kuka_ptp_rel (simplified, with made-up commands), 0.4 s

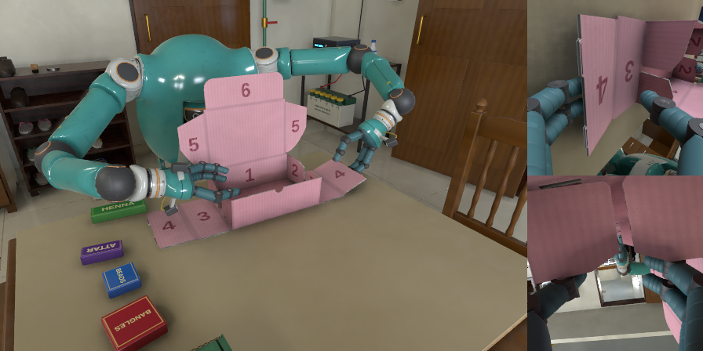R joints 72 57 -27 83 -48 68 24, 573 -98 95, -4 97 -25, -99 -1 11, 56, tips 0 -37 146, 12 36 147, -12 36 147. L joints 99 88 -76 87 -31 64 -86, 555 247 62, 2 -77 -64, 1 -64 77, 50, tips 0 34 146, 12 -33 147, -12 -33 146. Torso joints 317. Base. Camera 1234 -332 475, -80 39 -46, 44 90 0

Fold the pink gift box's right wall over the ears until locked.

R: GRIP(56.4)
R: SET_index({index_x 0.0, index_y -0.3, index_z -1.1})
L: PTP_REL {A1 -9.69, A2 -1.75, A3 6.66, A4 -6.54, A5 19.32, A6 6.35, A7 -13.54}
L: GRIP(49.8)
